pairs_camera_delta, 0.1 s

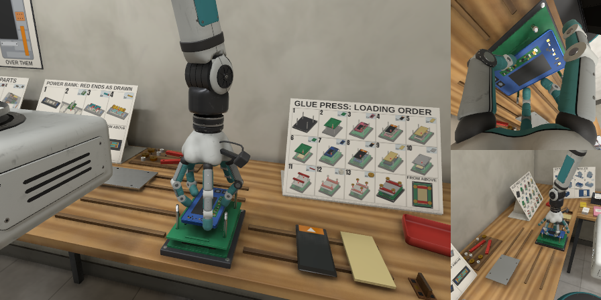R -40 101 550, -5 95 32, -97 -11 20, 63, tips 0 -40 146, 89 -29 145, 22 33 146, -22 33 146, -100 -33 140. Base. Camera 361, 4 -95 -32

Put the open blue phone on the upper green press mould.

position x=-1 y=+6 z=+2 rotation rx=+0.2 ry=+0.0 rz=+0.0 grip=-15 thumb thumb_x=+0 thumb_y=+10 thumb_z=-3 index index_x=+0 index_y=+0 index_z=+0 middle middle_x=-3 middle_y=-8 middle_z=-2 ring ring_x=+2 ring_y=-7 ring_z=-2 little little_x=+0 little_y=+0 little_z=+0
